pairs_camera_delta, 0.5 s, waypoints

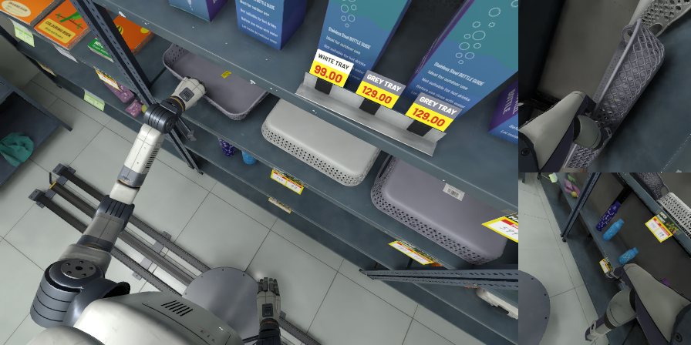R 19 450 992, 6 24 97, -8 -97 25, 96, tips 15 -12 123, 21 106 124, 4 106 125, -13 107 122, -28 104 102. L -207 -283 984, 1 -32 95, -69 68 24, 0, tips 16 -35 123, 21 -48 125, 6 -48 124, -12 -48 122, -27 -51 110. Base. Camera 1767, -2 -34 -94

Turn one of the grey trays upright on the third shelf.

R: position x=+0 y=+0 z=-1 rotation rx=+0.0 ry=-0.1 rz=-0.5 | L: position x=-3 y=+12 z=+16 rotation rx=+0.3 ry=-1.4 rz=-4.9 thumb thumb_x=+3 thumb_y=-28 thumb_z=-12 index index_x=-3 index_y=+18 index_z=-10 middle middle_x=-1 middle_y=+7 middle_z=-4 ring ring_x=+1 ring_y=+5 ring_z=-3 little little_x=+0 little_y=+3 little_z=-1 | base forward=+0 left=+1 turn_left=+0.1
